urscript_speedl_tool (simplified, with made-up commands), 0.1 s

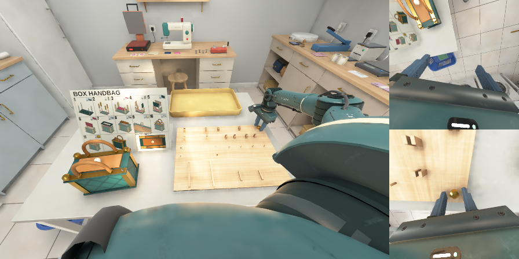R 366 560 566, 1 100 0, -32 0 95, 36. L -547 158 125, 0 100 0, -39 0 -92, 110. Base. Head -29 46. Camera 584, 0 72 70, 100 0 0

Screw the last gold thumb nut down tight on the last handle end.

right: speedl(in_tool([0.000, 0.000, 0.000, 0.00, 0.00, 0.00]), a=5)
right: rq_move(255)
left: speedl(in_tool([0.000, 0.000, 0.000, 0.00, 0.00, 0.00]), a=5)
left: rq_move(0)
set_base([0.000, 0.000, 0.00])
set_head([0.00, 0.00])
